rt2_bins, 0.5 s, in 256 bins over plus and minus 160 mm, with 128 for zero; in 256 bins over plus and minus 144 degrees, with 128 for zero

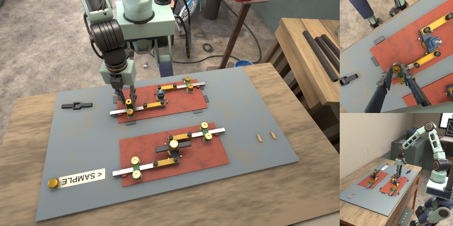R 448 -101 69, 0 -1 -100, 25 97 -1, 29. Base. Camera 863 -27 615, -51 12 -85, 20 98 2

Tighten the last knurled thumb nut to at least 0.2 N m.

0 128 128 128 128 128 140 201 128 128 128
